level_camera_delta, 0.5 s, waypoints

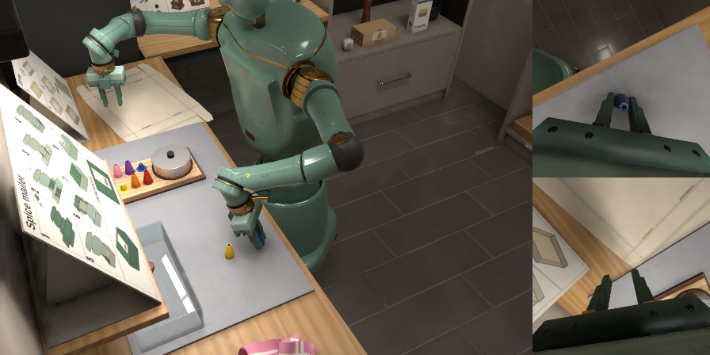R -505 943 1417, 0 100 1, 100 0 8, 36. L -21 1056 920, 34 94 -8, -24 1 -97, 25. Base. Camera 1084, 0 67 74, 100 0 0

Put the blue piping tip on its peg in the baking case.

R500500500 L487479510500516500497 B500500500
